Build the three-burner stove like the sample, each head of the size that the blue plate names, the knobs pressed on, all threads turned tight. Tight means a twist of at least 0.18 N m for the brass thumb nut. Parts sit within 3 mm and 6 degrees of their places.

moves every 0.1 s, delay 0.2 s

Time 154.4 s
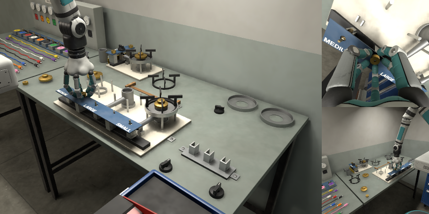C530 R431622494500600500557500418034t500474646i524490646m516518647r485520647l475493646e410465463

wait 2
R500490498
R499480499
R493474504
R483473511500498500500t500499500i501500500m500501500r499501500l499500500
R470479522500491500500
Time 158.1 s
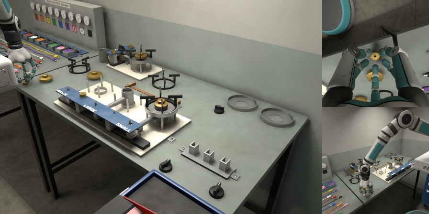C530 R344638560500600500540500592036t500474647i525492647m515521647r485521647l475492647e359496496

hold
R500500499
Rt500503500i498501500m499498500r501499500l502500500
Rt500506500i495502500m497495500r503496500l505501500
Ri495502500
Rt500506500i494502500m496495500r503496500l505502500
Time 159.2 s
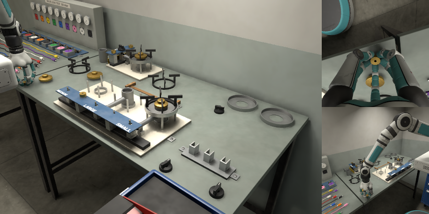C530 R344642560500600500540500592022t500482648i518494648m511515648r488516648l482494647e359500497

Rt500513493i485505490m490485490r510486491l514504491
Ri485505491m490485490r510486491l515505491
hold
Rl515504492
Ri486506492r510486491
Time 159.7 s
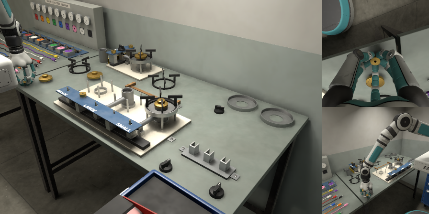C530 R344642560500600500540500592020t500483647i516495646m510515647r489516647l483495646e359500497

hold
R500497499
R501487498
R504475496
R515464488500499500500
R527459477500497500500
R539463468500491500500
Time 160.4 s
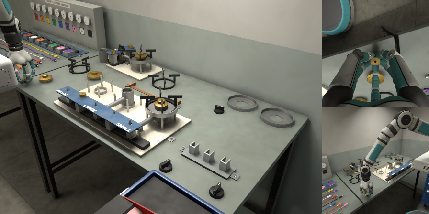C530 R345637560500600500540500592020t500483647i516495646m510515647r489516647l483495646e359496496

R546472463500485500500
R550480460499478500500
R551485459499471499500
R551488458500468499500
R551489457500467500500
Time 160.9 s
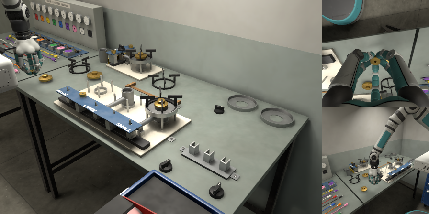C530 R363622546499600501524499597020t500483647i516495646m510515647r489516647l483495646e371475484

R552489457499467500500
R552490458499466499500
R552490458500466499500
R552490458500466499500
R552490458500467499500
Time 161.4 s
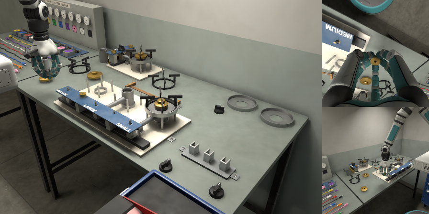C530 R393615521499600500459499591020t500483647i516495646m510515647r489516647l483495646e386463472

R552490458500467499500i486507492m490486491r509485491
R551491459499467499500
R550491460499467499500
R550491460499468499500
R550491459500468499500
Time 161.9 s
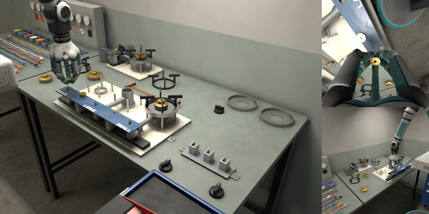C530 R421610499499600501414499551020t500483647i516495647m510515647r488515647l483495646e399457458

R551492459500471499500
R552494459500474499500
R552499459499481499500
R550504461499488499500m492485491r510486491l515505491
R539510470499493500500
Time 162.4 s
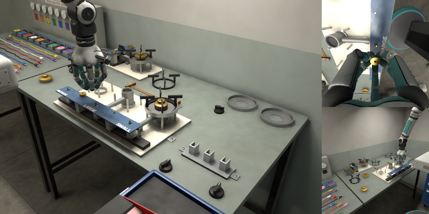C530 R447606478500600501400500499020t500483647i516495647m510515647r488515647l483495646e410455445

R525514480
R513514490
R506511496
R501506498
hold
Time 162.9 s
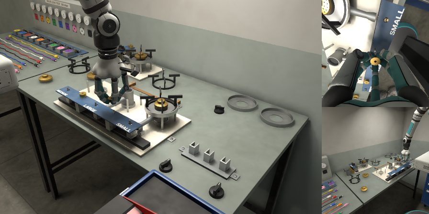C530 R465612464499600500401499486020t500483647i516495647m510515647r489515647l483495646e422460441

hold
hold
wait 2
R500500500
hold
hold
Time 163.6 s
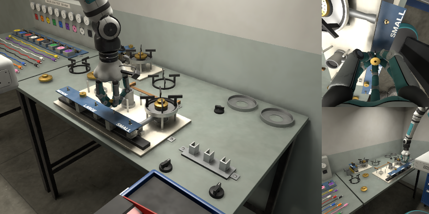C530 R465614464500600500401500486020t500483647i516495647m510515647r489515647l483495646e423461441

hold
R500507500
R500515500
R500515499
R500509499
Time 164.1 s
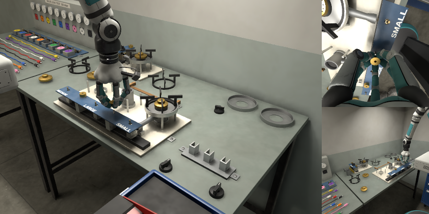C530 R465616464499600500401499486020t500483647i516495647m510515647r489515647l483495646e424462442

R499506499
R499506499
R500504499
hold
hold
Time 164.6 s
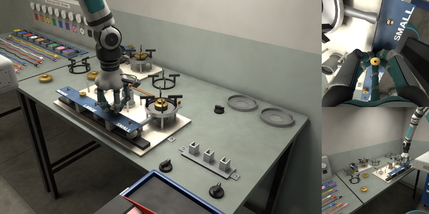C530 R465621464499600500401499486020t500483647i516495647m510514647r489515647l483495646e428466444

hold
R499500500500522499500
R499500500500544499500
R500499500501553500500
R500499500501554500500i485508490m490486491r509485490l514504492
R500499500500554500500
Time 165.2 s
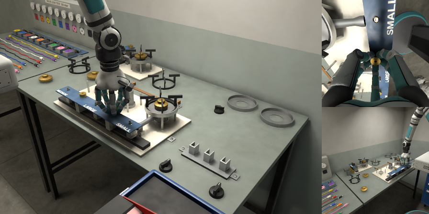C530 R465621464500600500404500527020t500483647i516494647m511514647r489516646l483495646e428466444

R500499500500553500500
R500499500500554500500
R500499500500554500500
R500499500500554499500
R500499500500554499500
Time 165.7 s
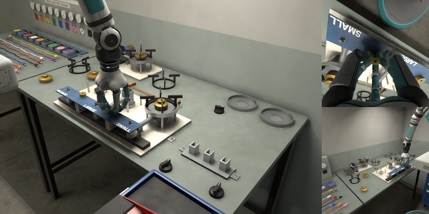C530 R465621464500600500470500595020t500483647i516494647m511514647r489515646l483495646e429466444

R501499500500554500500
R501499500501553500500
R501499500501554500500t499511494i485509490m489487491r509485491l514503492
R501499500500554500500
R501499500500554500500
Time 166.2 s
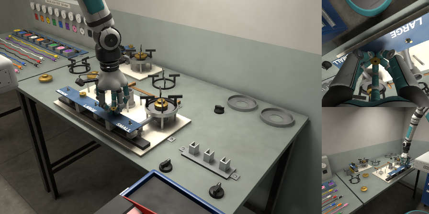C530 R465621464500600500554500584020t500483647i516494647m511514647r489515646l483495646e428466444

R501499499500554499500
R501499499500554499500
R501499499500553500500
R501499499500553500500
R500499499500554500500
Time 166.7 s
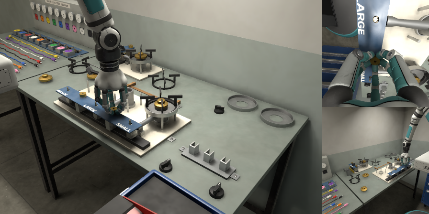C530 R465621464500600500600500491020t500482647i516495646m510514647r488515646l483494646e428466444

R500499499500554500500
R500499499500554500500i486508491m491486491l515505492
R500499499500553499500
R500499499500553499500
R500499499500553500500
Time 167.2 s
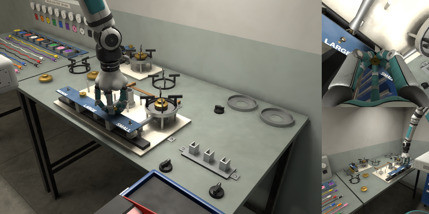C530 R465622464500600500547500412020t500483647i516495646m510514647r488515647l483494646e429466444

R500499499501554500500
R500499499500554500500
R500499499500551500500t499509496i489506494m493489494r508489493l511503494
R499499499500542500500t500503499i496502498m498496498r503496498l504501498
R499499499500531499500t500499500i501500500m500500499r499500500l499500500
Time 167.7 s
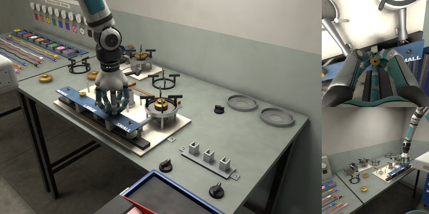C530 R465622464500600500461500408020t500483647i516495646m510514647r488515647l483495646e429466444

R500499500500517500500m500501500r499500500
R500499500500502500500t500499500r499500500
R500499499500478500500i500500499m500500499r499500499l499499499
R499499499500457500500t500497499i503499499m501502499r498502499l497498499
R499499499500448500500t500494499i506498500m504504499r497505499l494498500
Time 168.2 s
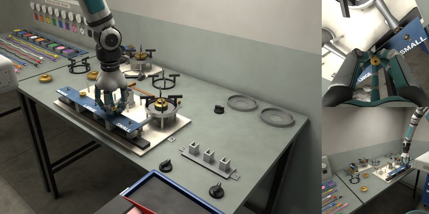C530 R465621464500600500427500432024t500481647i518494647m511516647r487517647l481495647e429466444

R499499499500446500500m504504499r498504500
R500499499500446500500t500497500m503502500r500502500l497499501
R500500499500446500500m501501500l500500501
R500500499501446500500l501500500
R499499499501446500500l501500500
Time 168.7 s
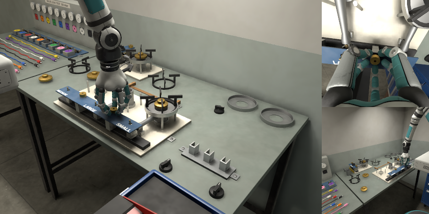C530 R465621464500600500514500401034t500475646i523493647m515520646r485520646l476492646e428466444

R499499499500446500500
R499499500500445500500
R500499500500445500500
R500499499500446500500
R500500499500446500500
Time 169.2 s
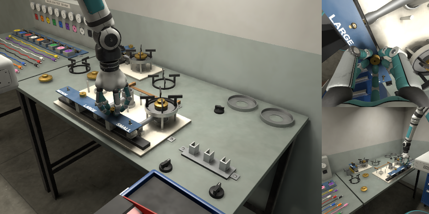C530 R465621464500600500587500450034t500475646i524492647m515520646r485520646l477492647e428466444

R500500499500446500500
R500499499500446500500
R499499499500446500500
R499499499500446500500
R499499499500446500500
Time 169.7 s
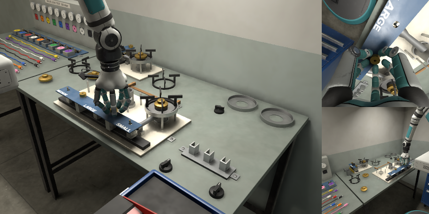C530 R465621464500600500584500555034t500475646i524492647m515520646r485520646l477492647e428466444

R500499499500446500500
R500500499500446500500
R500500500500445500500
R499499500500445500500
R499499499500446500500
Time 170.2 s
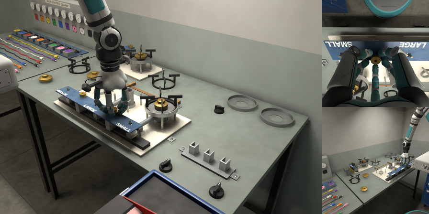C530 R465621464500600500499500600034t500475646i524492647m515520646r485520646l477492647e428466444

R499499499500446500500
R500499499500446500500
R500499499500446500500
R500499499501446500500
R499500499501448500500t500501500i498500500m500499500r500499500l502501500
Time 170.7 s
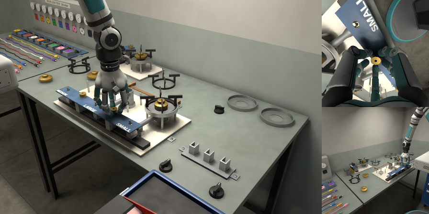C530 R465621464500600500415500552034t500475646i524492647m515520646r485520646l477492647e428466444

R499500499500457500500t500504500i495501500m498497500r502497500l505502500
R499499499500468500500t500504500
R500499499500483500500t500504500i495502500m497497500r503497500l505502500
Rt500505500i495502500m497497500r503497500l505501500
Ri495502500m497496500r503497500l505501500
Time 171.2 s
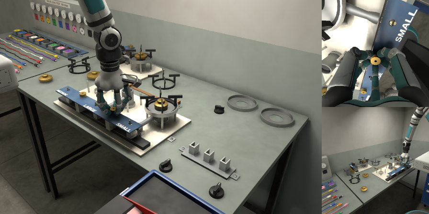C530 R465621464500600500402500478028t500479646i520493647m513518646r487518646l480494647e428466444

Rt500505500i494502499m501500500r502496500l500500499
R499499499500504500500t500502499i495501497m498497498r502497498l505502497
R499500499500522500500t500506496i490503494m494492495r505492495l511504494
R499500500500542500500t500509494i485505491m490487492r508488492l517505491
R499499500500552500500t500510494i485506491m490488492r508488492
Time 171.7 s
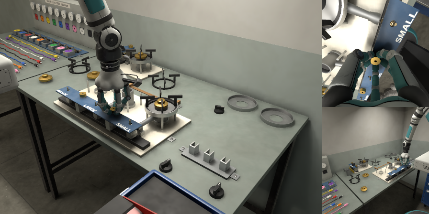C530 R465621464500600500402500483023t500482647i517494647m512517647r489516647l482495647e428466444

R499499499500554500500
R500499499500555499500i484506491
R500499500500555500500
R500499500500554500500
R500499500500554500500
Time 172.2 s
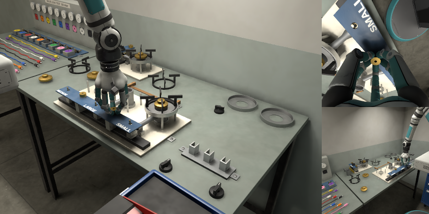C530 R465622464500600500429500571020t500483646i516495647m511515646r490515646l484494646e429466444

R500498500500554500500
R500498500500554500500
R500499500500555499500r507489493l514506492
R500499500500555499500
R500498500500554500500
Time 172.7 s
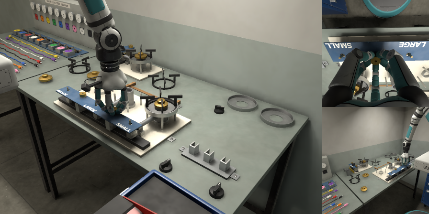C530 R465622464500600500521500598020t500483646i516494647m511515646r490515646l484494646e429466444

R501498500501554500500
R501498500500554500500
R501498500500554499500
R501498500500555499500
R501498500501555500500
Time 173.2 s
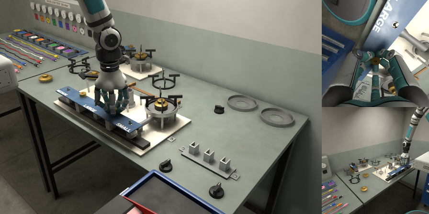C530 R465622464499600500594501534020t500483646i516494647m511515646r490515646l484494647e429466444

R501498499501554500500
R501498499500554500500
R501498499500554500500
R501498499500554499500
R501498499500554499500
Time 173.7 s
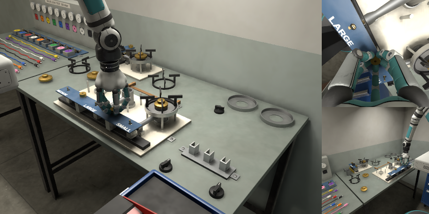C530 R465622464499600500579501439020t500483646i516494647m511515646r490515646l484494647e429466444

R501498499500555500500
R501498499500555500500
R500498499500554500500
R500498499500554500500
R500498499500553500500t500507497i488504493m493491495r505491495l511505494
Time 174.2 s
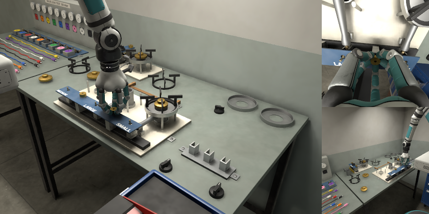C530 R465622464500600500491500400020t500483646i516495647m511515646r489515646l483494647e429466444

R500498499500543500500t500502499i496501498m498497498r502497498l504502498
R500498499500531500500t500499500i501500500m500501500r499500500l500499500
R500499499500517500500l500499500
R499499499500502500500t500499500i501500500m500500499r500500499l499499500
R499500499500478499500m500500499r500500499
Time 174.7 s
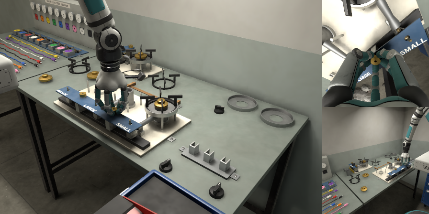C530 R465621464500600500424500435024t500481646i517494647m512517647r489517646l482494647e429466444

R499500499500457499500t500497499i503499499m502502499r498502499l497499499
R499499499500448500500t500496499i504499499m503504500r497504500l496499499
R500499499500446500500t500497500m502503500l496500499
R500499499500446500500t500498501i504499500m500501501r499502501
R500499499500446500500t500499501m500500501r500500501
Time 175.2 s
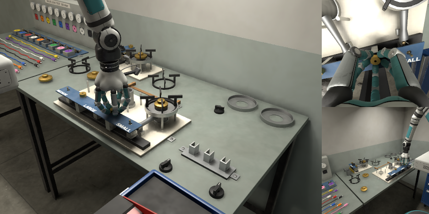C530 R465622464500600500465500406028t500479646i520494646m513518645r487518645l480493646e429466444

R499499499500446500500
R499500499500446500500t500499500
R499500499500446500500
R500499500500446500500
R500499499500446500500
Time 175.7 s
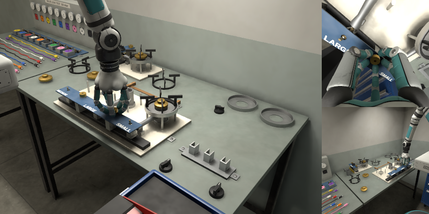C530 R465622464500600500568500426032t500476646i524493646m514520647r486520647l477493646e428466444

R500499499500445500500
R499499499500445500500
R499499499500446500500
R500500499500446500500
R500500499500446500500
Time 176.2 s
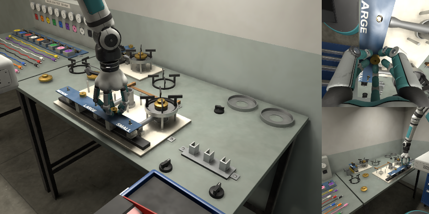C530 R465621464500600500598500518033t500476646i524493646m514520647r486520647l477493646e428466444

R500499500500446500500
R499499499500446500500
R499499499500446500500
R500499499500446500500
R500499500500445500500
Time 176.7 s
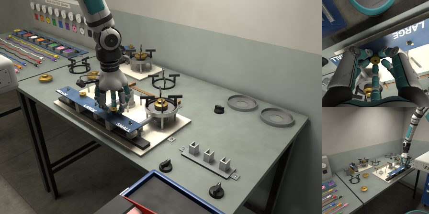C530 R465622464500600500538500592033t500476646i524493646m514520647r486520647l477493646e429466444

R500500499500445500500
R499500499500446500500
R499499499500446500500
R499499499500446500500
R500499499500446500500
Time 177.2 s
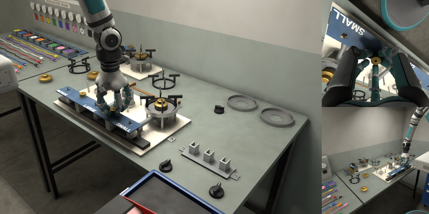C530 R465622464500600500442500582033t500476646i524493646m514520647r486520647l477493646e429466444

R500499499501446500500
R499499499501448500500t500501500i499500500m499498500r501498500l501500500
R499499499500457499500t500505500i496501500m497496500r503496500l504501500
R500499500500468499500m497496500r503496500
R500500500500483500500t500505500i495501500m497496500r503495500l504501500
